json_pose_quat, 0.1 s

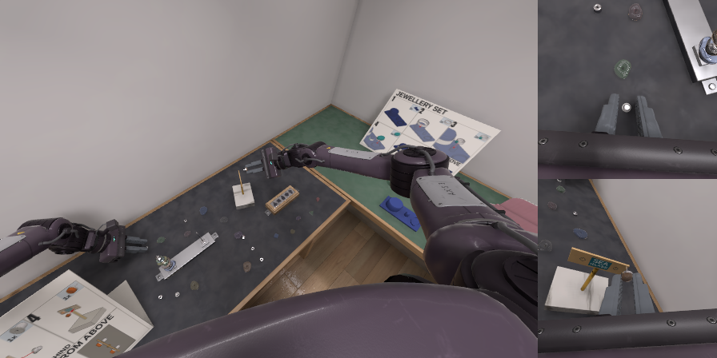R 646 -78 1003, 32 84 -45, 82 -1 57, 13. L 491 362 878, 7 -54 -84, -99 -12 0, 22. Base. Head -15 52. Camera 130 -18 1602, 59 -16 -79, -26 -97 0
{"right": {"position": [0.646, -0.078, 1.003], "rotation": [0.133, -0.494, -0.692, -0.509], "gripper": 0.013}, "left": {"position": [0.491, 0.362, 0.878], "rotation": [0.188, 0.719, -0.634, 0.213], "gripper": 0.022}, "base": [0.000, 0.000, 0.000], "head": [-0.261, 0.908]}

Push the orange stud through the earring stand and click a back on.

{"right": {"position": [0.646, -0.077, 1.003], "gripper": 0.000}, "left": {"position": [0.491, 0.362, 0.871], "rotation": [0.187, 0.719, -0.634, 0.213]}}
